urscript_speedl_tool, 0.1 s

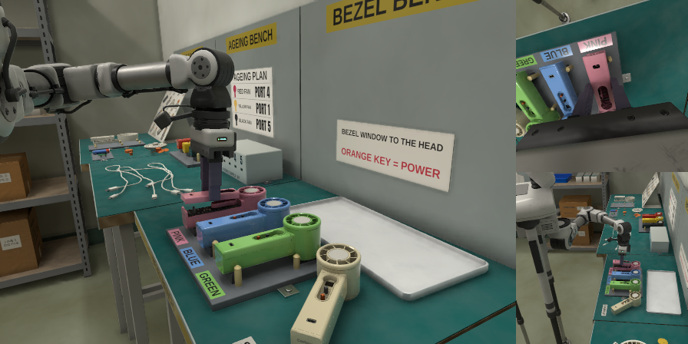R -97 201 631, -7 100 -4, -45 0 89, 33. Base. Camera 290, -1 26 97, 100 4 0

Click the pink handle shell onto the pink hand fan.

speedl(in_tool([-0.017, 0.003, 0.038, -0.07, -0.04, 0.00]), a=5)
rq_move(205)
set_base([0.000, 0.000, 0.00])
